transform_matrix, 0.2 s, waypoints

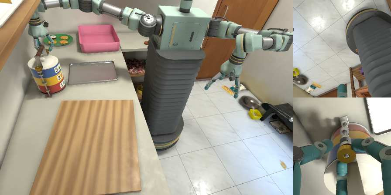R 5 -817 208, 0 0 -100, 71 71 0, 33, tips 0 -24 147, 21 12 147, -22 12 147. L 438 114 237, 0 0 -100, 0 -100 0, 142, tips 0 82 147, 71 -41 147, -71 -41 147. Base. Camera 987 -434 732, -70 20 -69, 18 98 10
right matrix: -0.706 0.708 0.001 0.005 0.708 0.706 0.000 -0.817 0.000 0.000 -1.000 0.208; gripper: 0.033; thumb: 0.000 -0.024 0.147; index: 0.021 0.012 0.147; middle: -0.022 0.012 0.147
left matrix: 1.000 0.000 -0.002 0.438 0.000 -1.000 0.002 0.114 -0.002 -0.002 -1.000 0.237; gripper: 0.142; thumb: 0.000 0.082 0.147; index: 0.071 -0.041 0.147; middle: -0.071 -0.041 0.147
base: 0.000 0.000 0.000

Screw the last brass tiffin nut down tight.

right matrix: -0.648 0.761 0.000 0.004 0.761 0.648 0.001 -0.816 0.001 0.000 -1.000 0.209; gripper: 0.027; thumb: 0.000 -0.020 0.147; index: 0.020 0.012 0.147; middle: -0.018 0.010 0.147
left matrix: 1.000 0.000 -0.001 0.438 0.000 -1.000 0.002 0.114 -0.001 -0.002 -1.000 0.237
